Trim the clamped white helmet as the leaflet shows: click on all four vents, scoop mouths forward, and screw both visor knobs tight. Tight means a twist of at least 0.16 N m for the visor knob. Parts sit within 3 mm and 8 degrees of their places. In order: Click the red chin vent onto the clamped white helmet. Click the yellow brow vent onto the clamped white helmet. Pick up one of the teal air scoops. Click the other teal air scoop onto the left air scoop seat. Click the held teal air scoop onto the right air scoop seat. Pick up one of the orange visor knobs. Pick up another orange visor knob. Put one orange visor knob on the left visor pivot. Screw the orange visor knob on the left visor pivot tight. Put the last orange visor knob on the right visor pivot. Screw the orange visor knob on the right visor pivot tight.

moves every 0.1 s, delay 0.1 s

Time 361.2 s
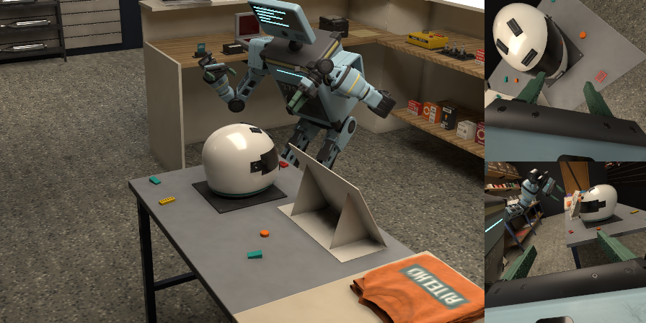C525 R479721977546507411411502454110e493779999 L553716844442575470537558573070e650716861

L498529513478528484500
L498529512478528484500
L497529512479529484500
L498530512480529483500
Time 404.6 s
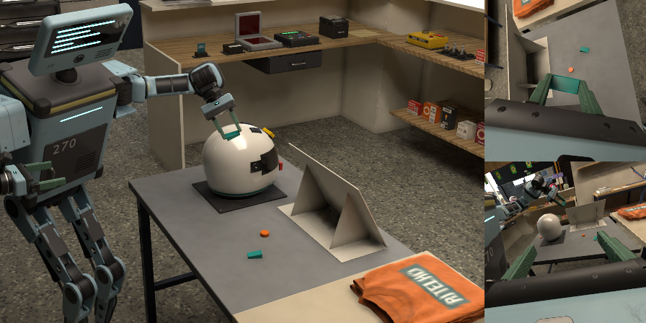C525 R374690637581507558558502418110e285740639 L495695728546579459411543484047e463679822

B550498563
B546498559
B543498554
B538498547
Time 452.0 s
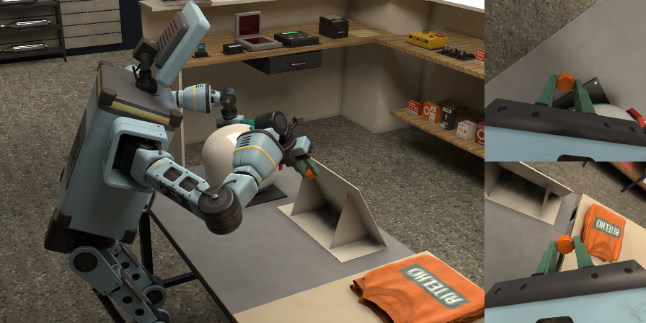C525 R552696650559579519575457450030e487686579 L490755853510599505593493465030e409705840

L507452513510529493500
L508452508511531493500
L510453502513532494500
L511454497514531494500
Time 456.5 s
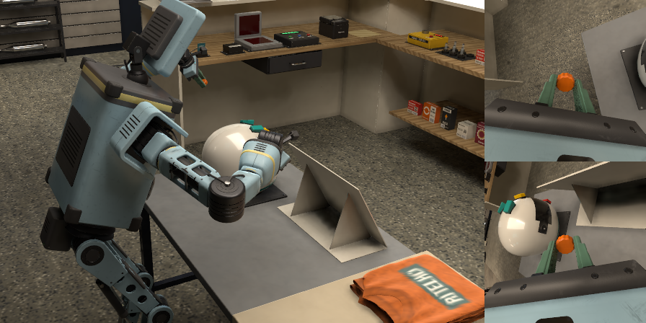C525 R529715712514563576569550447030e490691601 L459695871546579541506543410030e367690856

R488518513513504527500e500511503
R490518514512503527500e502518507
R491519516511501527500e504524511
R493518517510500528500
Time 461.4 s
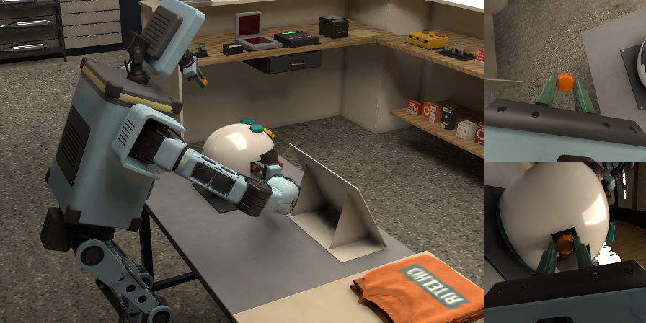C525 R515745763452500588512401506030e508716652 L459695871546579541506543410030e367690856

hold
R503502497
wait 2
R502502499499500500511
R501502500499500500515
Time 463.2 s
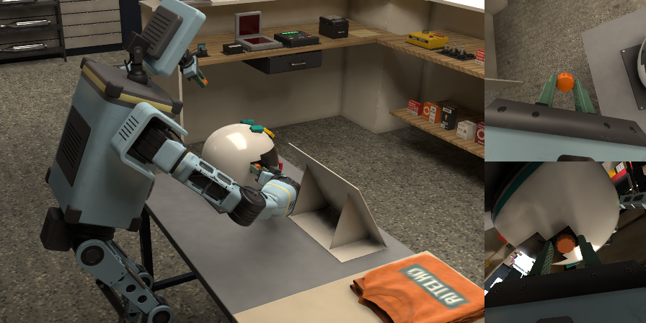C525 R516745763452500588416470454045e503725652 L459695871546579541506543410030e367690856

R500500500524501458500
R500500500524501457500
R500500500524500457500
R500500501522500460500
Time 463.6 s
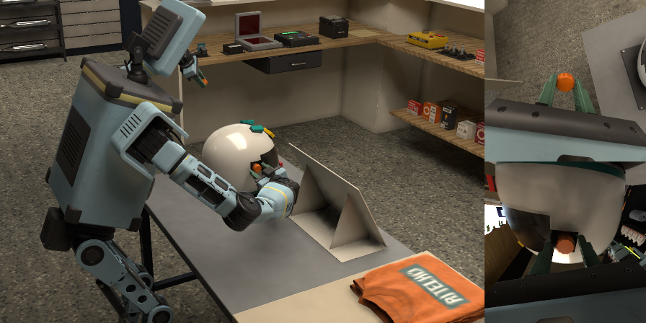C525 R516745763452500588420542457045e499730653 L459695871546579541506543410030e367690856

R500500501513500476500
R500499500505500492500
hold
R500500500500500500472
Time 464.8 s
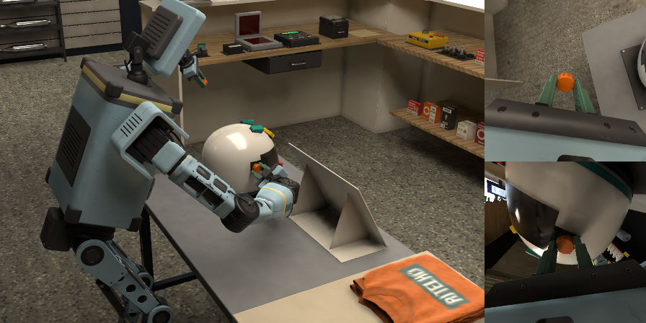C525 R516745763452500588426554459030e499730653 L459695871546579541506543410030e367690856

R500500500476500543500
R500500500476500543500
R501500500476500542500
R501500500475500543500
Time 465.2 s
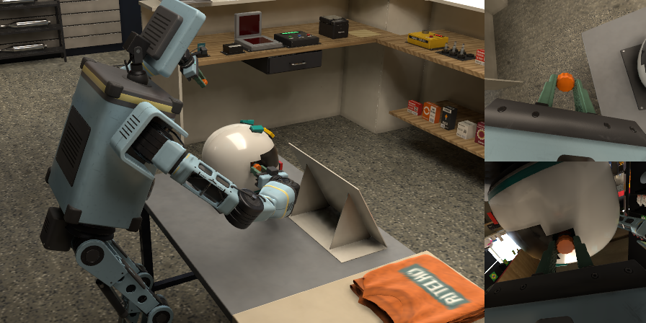C525 R515745763452500588414482453030e502726652 L459695871546579541506543410030e367690856

R501500500475500543500
R501501500476500542500
R501501500475500542500
R501501500475500543500
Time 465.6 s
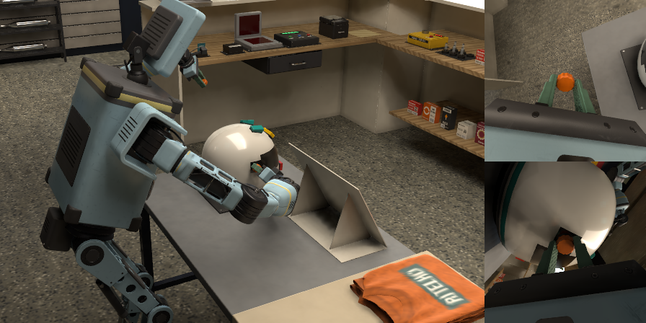C525 R515745763452499588448420471030e505721652 L459695871546579541506543410030e367690856

R501501500476500542500
R502501500477500539500
R502502500485500524500
R502502500494500508500
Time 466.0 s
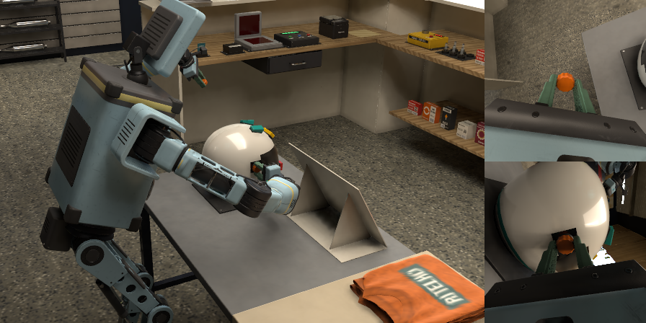C525 R515745763452499588508400503030e508716652 L459695871546579541506543410030e367690856

hold
hold
R501500500500500500500
hold
hold
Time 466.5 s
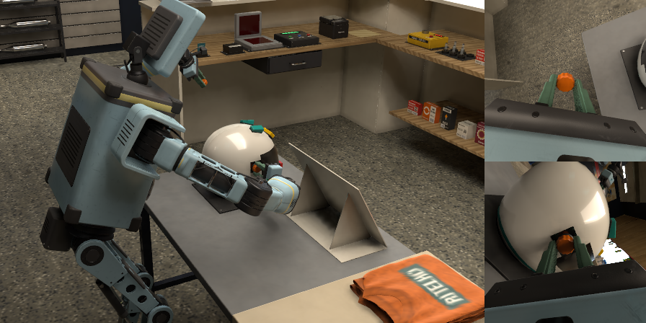C525 R515745763452499588516402508030e508716653 L459695871546579541506543410030e367690856

hold
R500500500500500500500
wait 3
R500500500500500500515
hold
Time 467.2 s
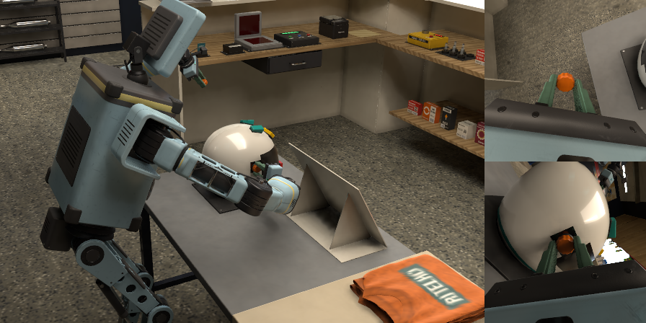C525 R515745763452499588517402508030e508716653 L459695871546579541506543410030e367690856

hold
hold
R500500500502500495500
R501501500511500478500
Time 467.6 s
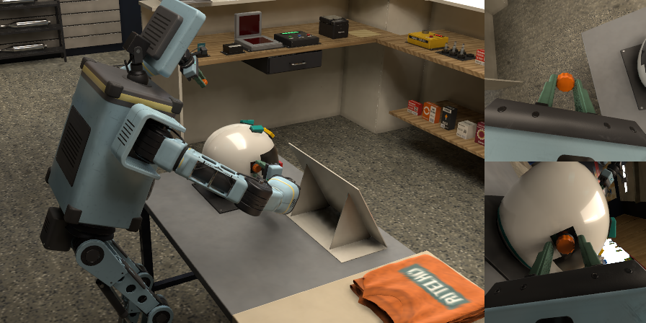C525 R515745763452499588516402508045e508716653 L459695871546579541506543410030e367690856

R501502500520500464500
R501501500523500458500
R501500500524501457500
R500500500524500457500
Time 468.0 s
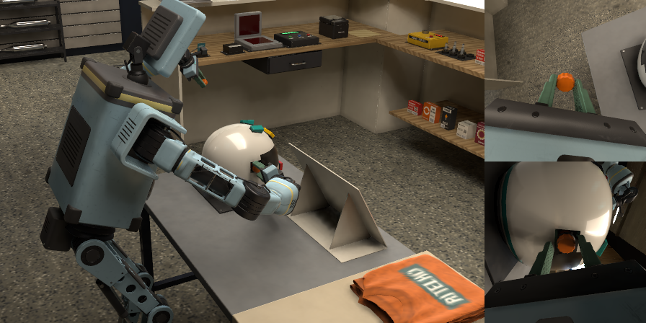C525 R516745763452500588463409480045e506719652 L459695871546579541506543410030e367690856

R499501500524500458500
R500500500524500458500
R500500500524500458500
R500499500524501457500
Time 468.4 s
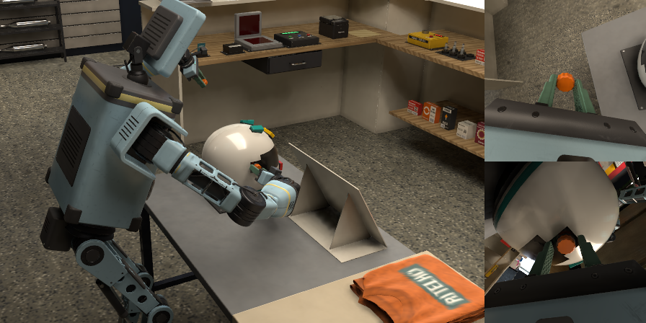C525 R516745763452500588419462455045e503724652 L459695871546579541506543410030e367690856

R500500500524501457500
R500500501524500457500
R500500501524500457500
R500500500524500457500
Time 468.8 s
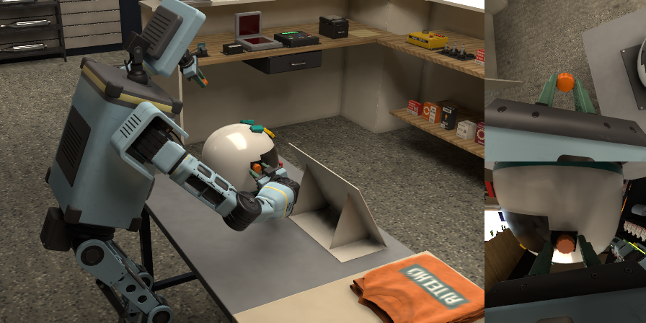C525 R516745763452500588418535455045e500729653 L459695871546579541506543410030e367690856

R500500500521500462500
R500500500513501478500
R500500500504501493500
R500500500500500499500
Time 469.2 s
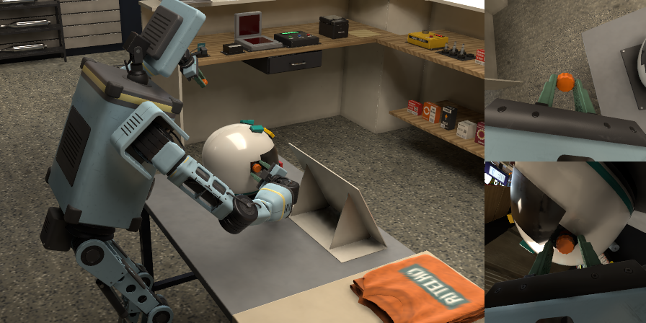C525 R516745763452500588443577469045e497732654 L459695871546579541506543410030e367690856

R500500500500500500472
hold
R500500500
hold
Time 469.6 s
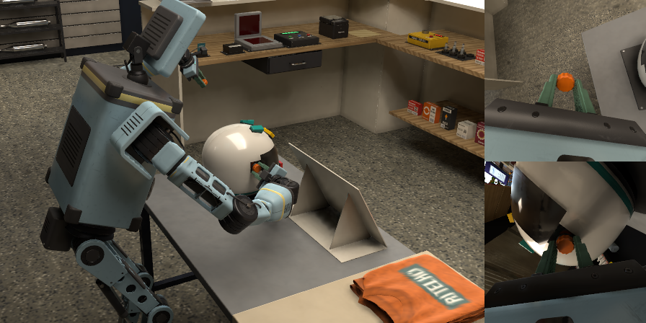C525 R516745763452500588444577470030e497732654 L459695871546579541506543410030e367690856

R500500500498500504500
R500500500489500520500
R500500500480499536500
R500500500477499542500
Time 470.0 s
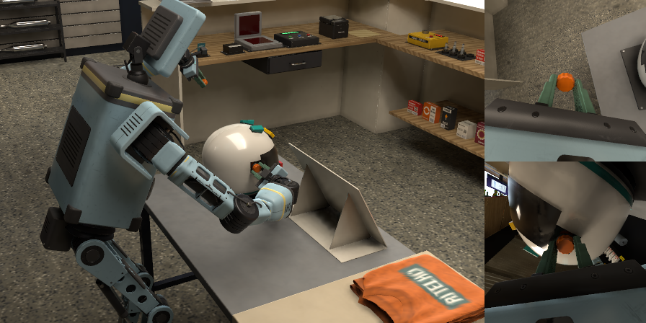C525 R516745763452500588429560462030e498732653 L459695871546579541506543410030e367690856

R500500500476500543500
R500500500476500543500
R500500500476499543500
R501500500476499542500
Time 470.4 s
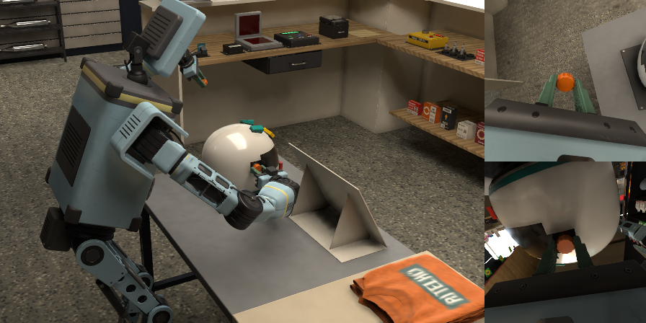C525 R516745763452500588413489453030e501727652 L459695871546579541506543410030e367690856

R501500500476500542500
R501500500476500543500
R501500500476499543500
R501501500476500542500
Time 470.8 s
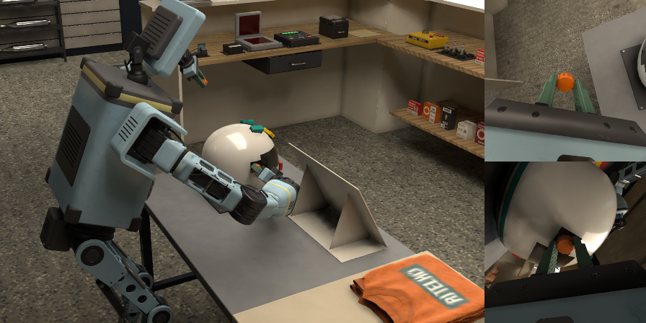C525 R515745763452500588442425469030e504723652 L459695871546579541506543410030e367690856

R501501500476500543500
R502501500476500543500
R502501500478500538500
R502502500487500522500
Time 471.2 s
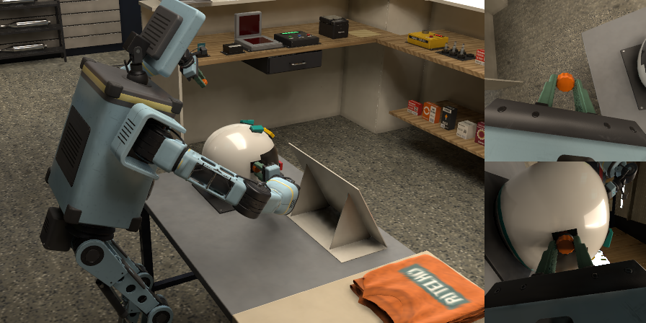C525 R515745763452500588502400501030e507718652 L459695871546579541506543410030e367690856

R502502500495500507500
hold
hold
R501500500500500500500
hold
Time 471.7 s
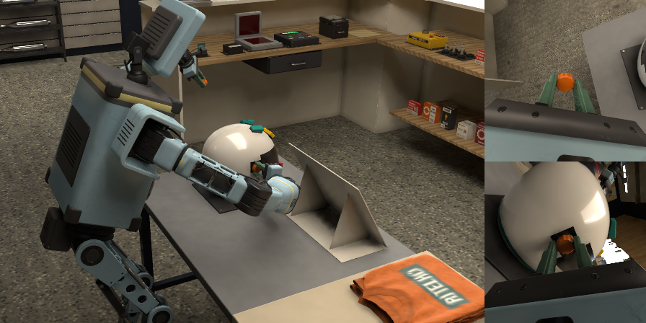C525 R515745763452500588516402508030e508716653 L459695871546579541506543410030e367690856

hold
hold
R500500500500500500500
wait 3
R500500500500500500515
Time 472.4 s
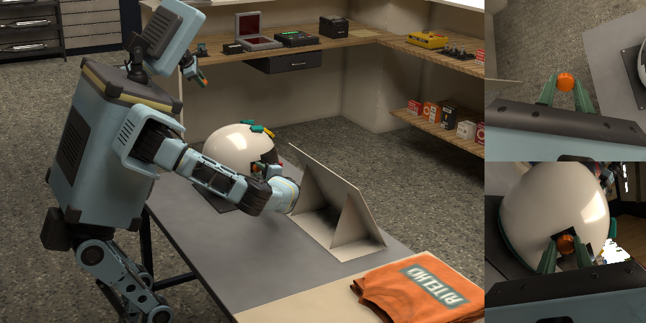C525 R515745763452500588516402509030e508716652 L459695871546579541506543410030e367690856

hold
hold
hold
R500500500501500499500
R500501500508500486500
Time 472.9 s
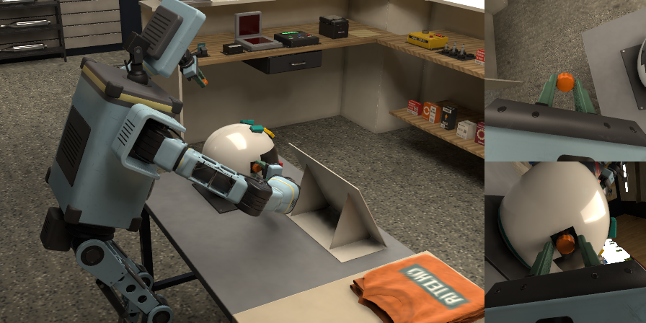C525 R515745763452500588516402509045e508716652 L459695871546579541506543410030e367690856

R501502500517500468500
R501501500522500459500
R501500500524500458500
R500500500524500458500
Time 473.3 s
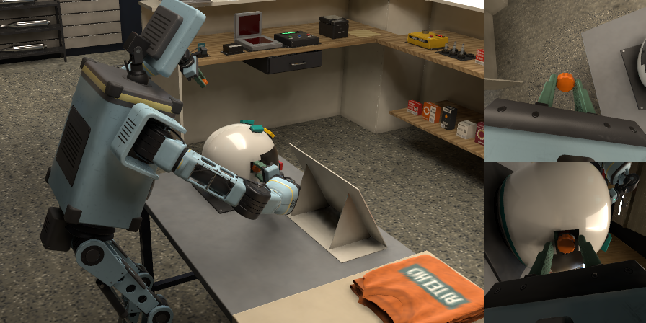C525 R516745763452500588476404487045e506719652 L459695871546579541506543410030e367690856

R500500500524501457500
R500500501524501457500
R500500500524500457500
R500500500524500457500
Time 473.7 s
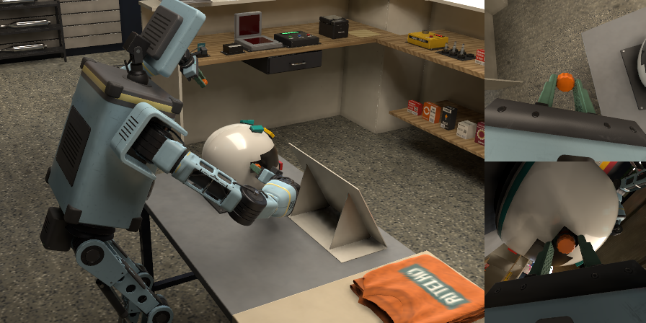C525 R516745763452500588425447460045e503724652 L459695871546579541506543410030e367690856

R501500500524500458500
R500500500524500458500
R500500500524501458500
R500500500524501457500
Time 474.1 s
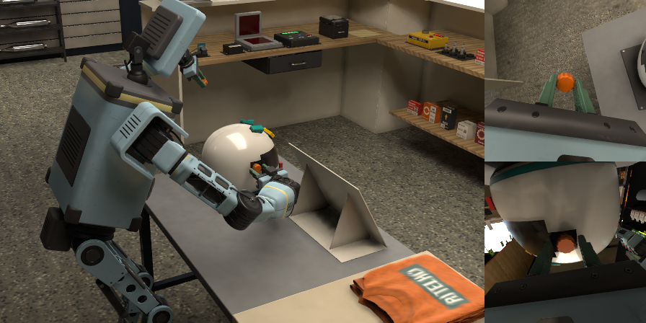C525 R516745763452500588414519453045e500729653 L459695871546579541506543410030e367690856

R500500500523500458500
R500500501516500470500
R500500501507500488500
R500500500502500498500
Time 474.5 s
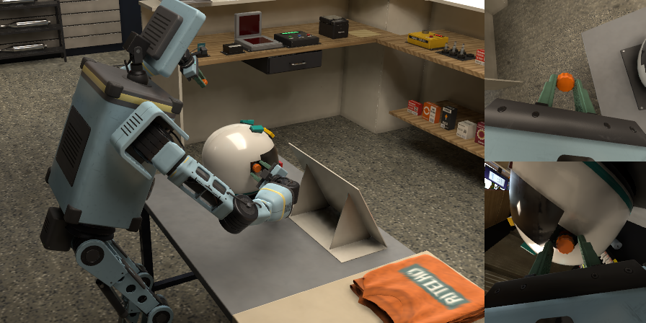C525 R516745763452501588442575468045e497732654 L459695871546579541506543410030e367690856

R500500499500500500472
hold
R500500500
hold
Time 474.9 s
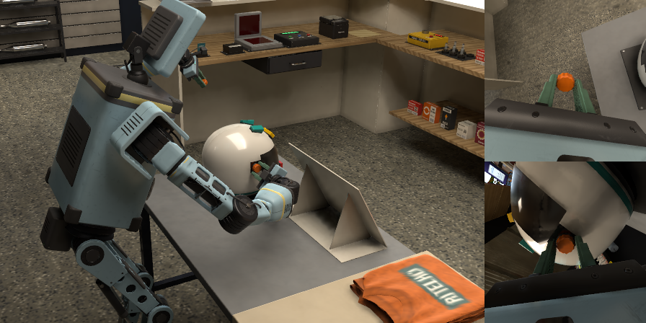C525 R516745763452500588444577469031e497732654 L459695871546579541506543410030e367690856

hold
R500500500493500513500
R500500500483500531500
R500500500477500540500
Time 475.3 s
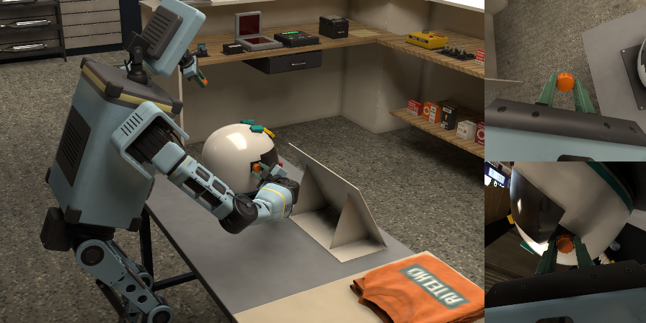C525 R516745763452500588438571466030e497732654 L459695871546579541506543410030e367690856

R500500501476500542500
R500500501476500543500
R500500500476500543500
R500500501476500543500
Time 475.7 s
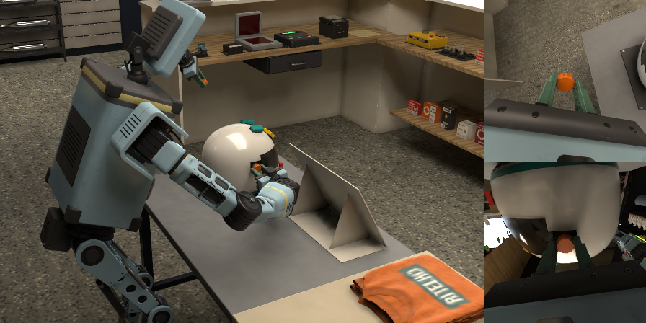C525 R516745763452500588412506452030e500728653 L459695871546579541506543410030e367690856

R500500501476500543500
R501500501476500542500
R501501501476499543500
R501501501476500543500
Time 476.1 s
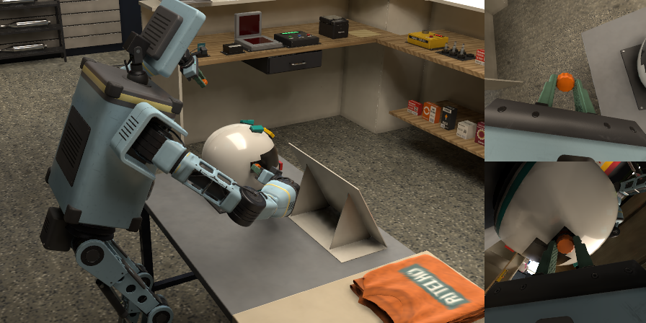C525 R516745763452500588432437463030e504723652 L459695871546579541506543410030e367690856

R501501501475500542500
R501501501475499542500
R501501501476500542500
R501502501483500529500
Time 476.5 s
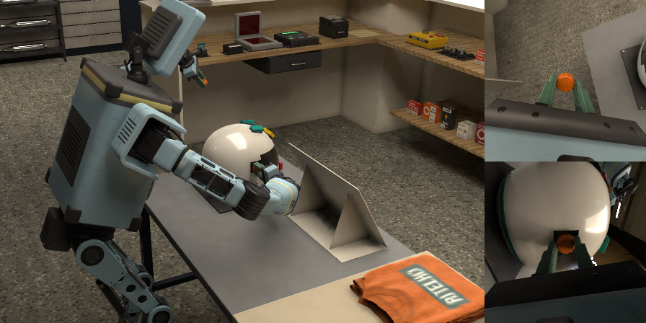C525 R515745763452500588488401493030e507718652 L459695871546579541506543410030e367690856

R501502501492500512500
hold
hold
R500500500500500500500
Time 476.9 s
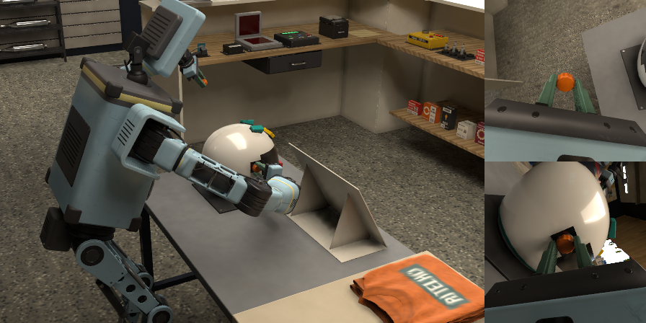C525 R515745763452500588516402508030e508716653 L459695871546579541506543410030e367690856

hold
hold
hold
R500500500500500499515
hold
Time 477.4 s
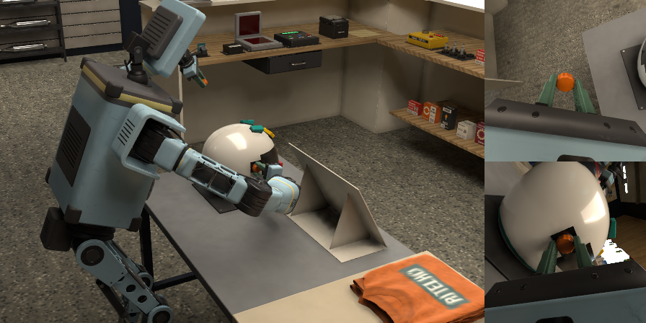C525 R515745763452500588516402508031e508716653 L459695871546579541506543410030e367690856

R500500500500500500500
hold
R500500501502500497500
R501501501510501482500
